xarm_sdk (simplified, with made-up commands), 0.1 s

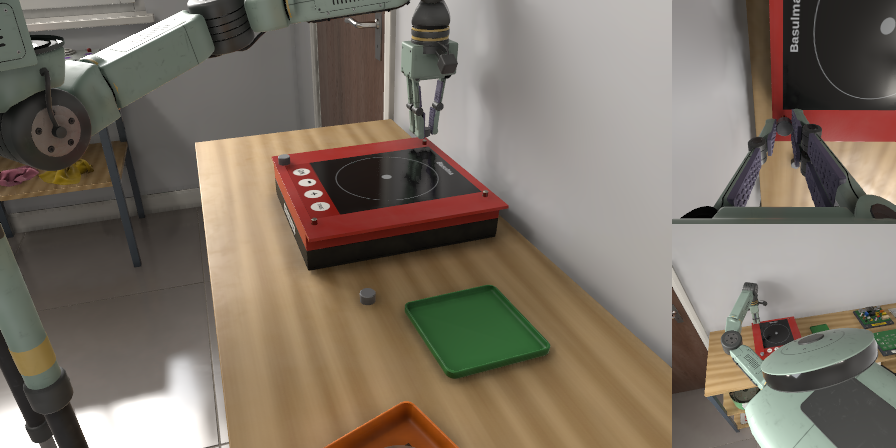R 801 -242 104, 0 0 -100, -87 50 0, 19. Base. Camera 15 -794 441, 61 62 -50, 70 -72 -3
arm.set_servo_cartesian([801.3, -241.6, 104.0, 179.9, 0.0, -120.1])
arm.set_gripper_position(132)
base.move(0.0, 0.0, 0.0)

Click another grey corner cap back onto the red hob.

arm.set_servo_cartesian([801.3, -243.1, 100.6, 180.1, -0.1, -120.1])
arm.set_gripper_position(73)
base.move(-0.1, 0.2, 0.0)
